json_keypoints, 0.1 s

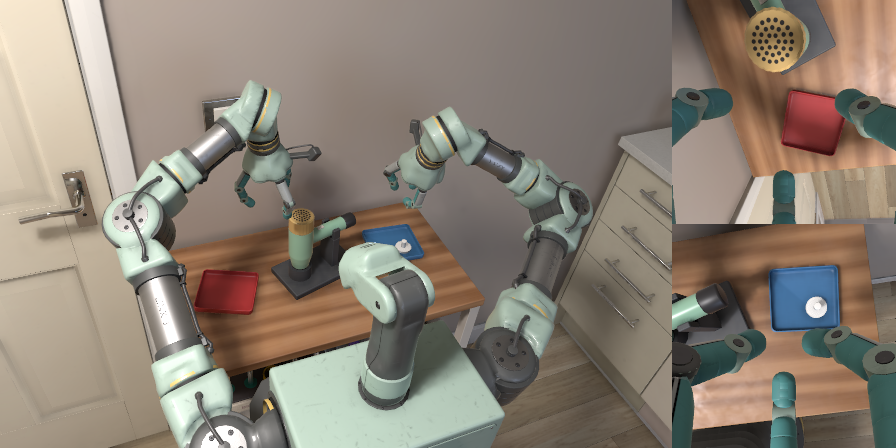R 504 -285 1067, 46 -2 -89, -56 -78 -27, 30, tips 0 -23 146, 20 11 147, -20 11 147. L 541 -3 1080, 14 -16 -98, -96 -27 -9, 78, tips 0 47 147, 41 -24 147, -41 -24 147. Base. Camera -346 254 1821, 69 -31 -66, -36 -93 6
{"right": {"points": [447.8, -282.5, 1173.0, 517.4, -265.8, 1073.6, 489.7, -304.6, 1060.0], "thumb": [0.0, -22.7, 146.3], "index": [19.8, 11.4, 146.6], "middle": [-19.8, 11.4, 146.5]}, "left": {"points": [524.7, 15.8, 1197.6, 493.9, -16.0, 1075.8, 587.9, 10.0, 1084.6], "thumb": [0.0, 46.8, 146.7], "index": [40.7, -23.6, 146.7], "middle": [-40.7, -23.6, 146.7]}, "base": [0.0, 0.0, 0.000]}

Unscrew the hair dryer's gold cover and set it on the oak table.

{"right": {"points": [453.9, -278.9, 1171.5, 525.1, -268.1, 1072.3, 494.7, -305.1, 1058.9], "thumb": [0.0, -22.8, 146.3], "index": [20.4, 12.0, 146.0], "middle": [-20.4, 12.0, 146.0]}, "left": {"points": [542.8, -41.9, 1179.5, 499.3, -59.3, 1058.5, 595.4, -37.1, 1060.9], "thumb": [0.0, 46.4, 146.8], "index": [41.0, -23.8, 146.7], "middle": [-41.0, -23.8, 146.7]}, "base": [-0.1, 0.0, 0.000]}
